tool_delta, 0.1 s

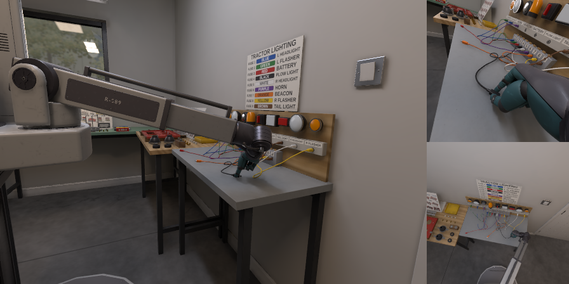R 104 274 840, -34 92 17, 23 -9 97, 0, tips 17 40 121, 16 62 122, 7 32 69, -8 28 63, -17 31 56. Base. Camera 1074, 0 17 99, 100 -2 0

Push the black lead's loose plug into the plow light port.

R494518504500500500500t501512495i502487497m500500500r499500499l500500501 B500500500
